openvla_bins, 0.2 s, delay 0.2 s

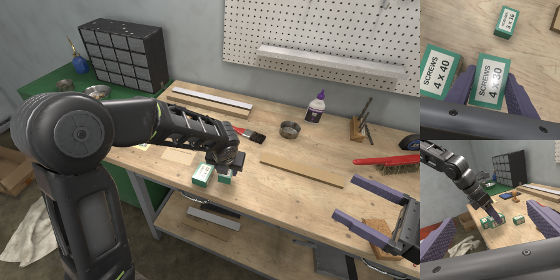R 310 127 508, -75 -41 53, 66 -52 53, 110. L 59 104 783, 11 41 90, 96 20 -21, 44. Camera 684, 0 -72 -69

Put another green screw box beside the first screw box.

128 128 128 128 128 128 255 128 137 134 128 130 130 89
